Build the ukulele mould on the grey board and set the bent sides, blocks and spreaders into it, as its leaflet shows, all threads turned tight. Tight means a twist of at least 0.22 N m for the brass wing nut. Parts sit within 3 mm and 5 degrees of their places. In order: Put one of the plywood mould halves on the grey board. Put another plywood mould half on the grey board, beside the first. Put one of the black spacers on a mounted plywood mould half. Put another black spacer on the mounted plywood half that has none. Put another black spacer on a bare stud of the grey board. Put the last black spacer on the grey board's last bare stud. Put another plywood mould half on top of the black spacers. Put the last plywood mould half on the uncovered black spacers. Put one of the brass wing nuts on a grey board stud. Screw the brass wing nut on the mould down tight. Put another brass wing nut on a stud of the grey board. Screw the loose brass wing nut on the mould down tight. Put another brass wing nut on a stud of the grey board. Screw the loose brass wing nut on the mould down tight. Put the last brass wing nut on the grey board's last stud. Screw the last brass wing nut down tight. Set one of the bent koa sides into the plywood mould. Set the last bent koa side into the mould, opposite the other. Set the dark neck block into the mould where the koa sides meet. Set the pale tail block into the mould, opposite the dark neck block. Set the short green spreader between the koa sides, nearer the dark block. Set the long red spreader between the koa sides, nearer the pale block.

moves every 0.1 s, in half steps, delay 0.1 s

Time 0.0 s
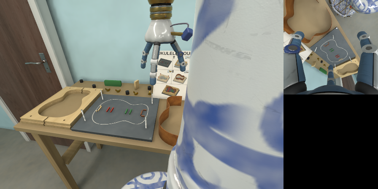C531 R508540354500600500402500481142t500418647i571541647m429541647e512472273

hold
B501503498
B503510494
B507519488
B510529482
B514538477
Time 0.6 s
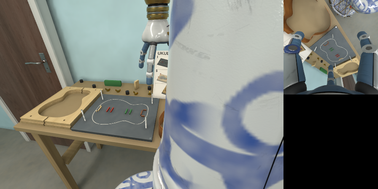C531 R504540356500600501401500485142t500418647i571541647m429541647e505472275

B517546472
B520552467
B521558463
B523563461
B525565459
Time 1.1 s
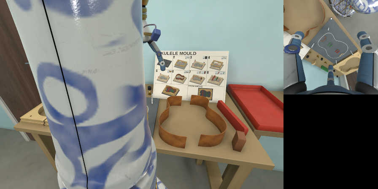C531 R490540361500600500400500495142t500418647i571541647m429541647e485472280

B526566458
B525566459
B524565460
B523561462
B521556465
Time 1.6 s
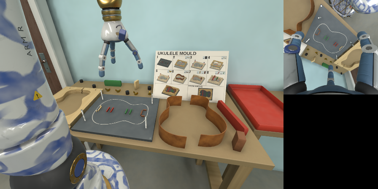C531 R468540373500600500401500511142t500418647i571541647m429541647e449472294

B518549469
B515542474
B512534480
B509524485
B505514491
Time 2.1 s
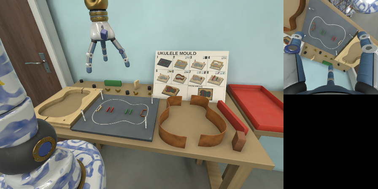C531 R458540380500600500402500519142t500418647i571541647m429541647e433472303

hold
hold
hold
hold
hold
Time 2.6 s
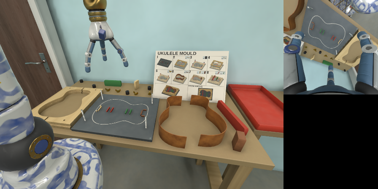C531 R458540381500600500402500520142t500418647i571541647m429541647e431472304

hold
hold
R497504508
R486514532500498500500
R466534564498496499500
R440558598498494499500
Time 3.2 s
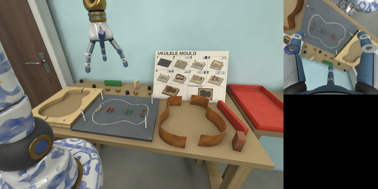C531 R457541383500600501402500520142t500418647i571541647m429541647e431473307

R413580620501494498500
R384598628501492498500e483536621
R362612621503492500500e466548623
R351620602503492500500e455554611
R357614577503494502500e451556593
